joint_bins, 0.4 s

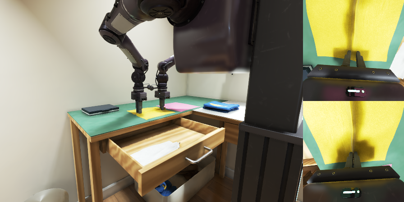R joints 98 33 -127 86 -57 8 56, 519 -213 813, 0 0 -100, 100 -5 0, 2. L joints 90 -3 -117 62 -66 12 65, 528 -25 820, 0 0 -100, -100 5 0, 16. Torso joints 723. Base. Camera -169 450 1031, 76 -63 -17, -64 -77 0

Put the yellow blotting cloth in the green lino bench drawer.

128 128 128 128 128 128 128 12 128 127 128 127 128 128 128 130 128 128 128 128
